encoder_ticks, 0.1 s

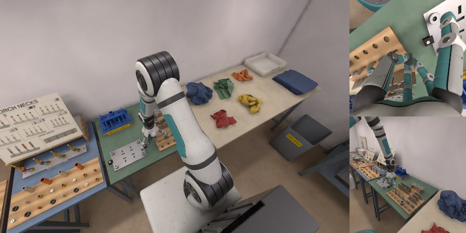R joints -7 41 118 0 21 -1, 501 53 885, 0 0 -100, 99 14 0, 2, tips 0 -8 146, 95 -31 142, 6 7 146, -6 7 146, -96 -31 142. Torso joints 793. Base. Camera 8 151 1733, 54 -30 -79, -48 -88 0
1971,2517,3387,2044,2290,2039,2,0,-8,146,95,-31,142,6,7,146,-6,7,146,-96,-31,142,793,0,0,2048

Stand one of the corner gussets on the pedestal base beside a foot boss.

1952,2519,3379,2053,2293,1945,12,0,16,127,92,-30,144,-8,-11,130,7,-11,131,-100,-33,139,793,0,0,2048
